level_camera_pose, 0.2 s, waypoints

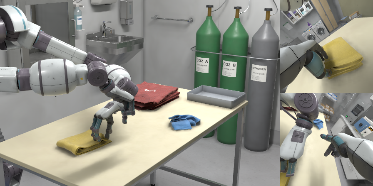R -76 609 1598, 0 100 0, 90 0 44, 0, tips 81 107 104, 24 71 157, 8 54 93. L -173 723 1691, -12 98 -14, 61 19 77, 48, tips 21 -23 153, 30 -92 155, 6 -92 154. Base. Camera 764, 0 29 96, 100 0 0
R481652649500600500590500544000t500500500i500500500m500500500 L457681673488598486561519577048t500500500i500500500m500500500 B500500500

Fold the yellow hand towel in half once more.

Rt454445493i500502500 L456682672494600493562509578048i499500500
